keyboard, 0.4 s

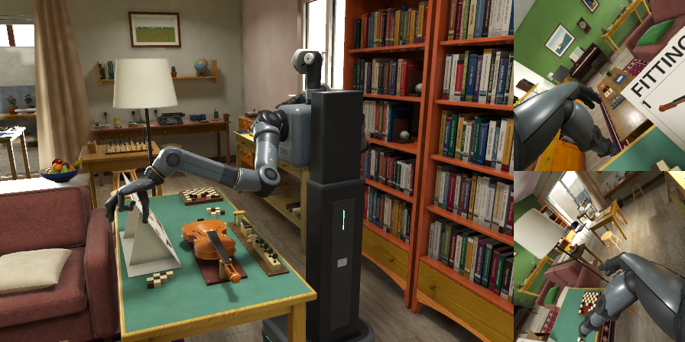R 139 199 2169, -79 32 -51, -43 30 85, 96, tips 17 -13 122, 29 106 124, 6 107 125, -18 107 121. L -396 427 1142, -16 97 -18, 95 20 25, 80, tips 17 2 124, 28 -95 125, 6 -95 125, -13 -40 66. Camera 661, -1 25 97, 100 2 0

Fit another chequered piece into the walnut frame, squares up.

L> d36 f94 w3 i7 l6
